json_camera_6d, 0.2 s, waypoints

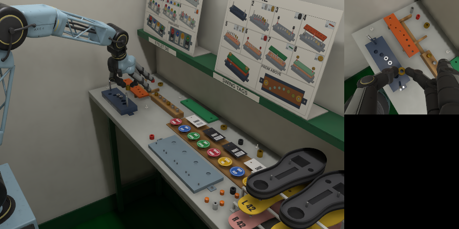R -196 -136 1552, 8 56 82, 100 -2 -8, 15, tips 0 -20 175, 30 101 174, 0 19 178, -30 95 177. Base. Camera 783, -1 -86 -51
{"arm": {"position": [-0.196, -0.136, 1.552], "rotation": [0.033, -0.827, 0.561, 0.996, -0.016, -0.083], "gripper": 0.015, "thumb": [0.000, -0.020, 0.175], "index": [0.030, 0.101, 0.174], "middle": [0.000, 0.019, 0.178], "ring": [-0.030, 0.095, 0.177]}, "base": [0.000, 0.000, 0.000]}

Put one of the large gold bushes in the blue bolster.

{"arm": {"position": [-0.209, -0.096, 1.552], "rotation": [0.062, -0.822, 0.567, 0.995, 0.006, -0.099], "gripper": 0.000, "thumb": [0.000, -0.016, 0.174], "index": [0.030, 0.107, 0.170], "middle": [0.000, 0.012, 0.175], "ring": [-0.030, 0.095, 0.177]}, "base": [0.000, 0.000, 0.000]}
